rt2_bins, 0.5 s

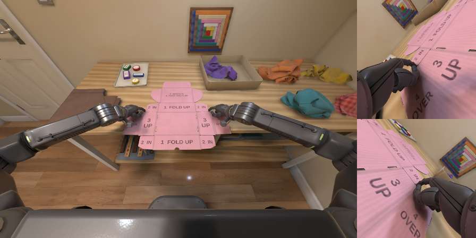R 523 -198 799, 14 5 -99, 93 35 15, 0, tips 28 66 79, 23 92 102, 4 34 54, -8 32 49, -19 31 46. L 519 214 798, 14 -5 -99, -94 32 -15, 0, tips 27 -66 79, 24 -92 102, 5 -34 54, -8 -32 50, -19 -32 46. Base. Head 0 52. Camera 128 0 1293, 62 0 -79, 0 -100 0

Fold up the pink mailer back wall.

0 128 126 129 128 128 128 255 128 128 128 129 128 128 128 128 128 128 128 128 128 128 128 128 130 129 128 128 128 255 128 128 128 128 127 128 128 128 128 128 128 128 128 128 128 128 128 128 128 128
